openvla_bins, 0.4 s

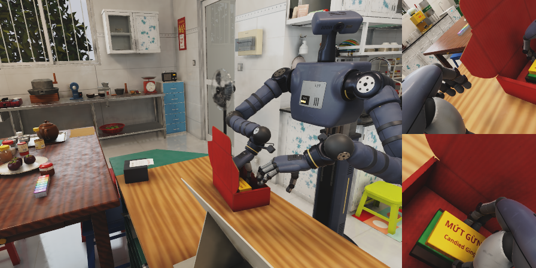R 166 206 1048, 3 96 29, -96 12 -27, 51, tips 14 14 124, 23 81 125, 6 81 126, -10 43 56, -22 42 51. L 239 159 798, -23 85 47, 92 34 -16, 76, tips 15 -1 125, 21 -92 125, 4 -93 125, -12 -95 122, -27 -92 108. Base. Camera 1299, -3 -96 -29

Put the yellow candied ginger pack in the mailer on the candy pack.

128 128 128 128 128 128 152 128 123 128 128 133 128 128 132 128 128 128 128 128 128 128 134 129 127 129 127 130 162 128 122 128 128 132 128 128 133 128 128 132 128 128 133 129 128 128 128
